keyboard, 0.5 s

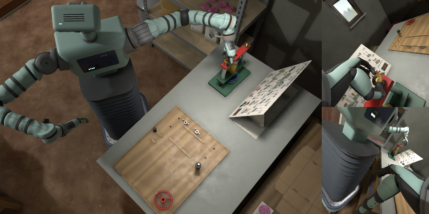R -503 1269 545, -8 96 26, 86 -7 51, 81, tips 13 -10 103, 18 89 104, 3 90 105. L 275 1181 851, -8 100 -5, -40 1 92, 14, tips 14 -20 91, 15 -57 92, 5 -37 54. Base. Camera 1447, -5 89 45, 100 6 0

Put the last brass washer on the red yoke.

L> f7 x14
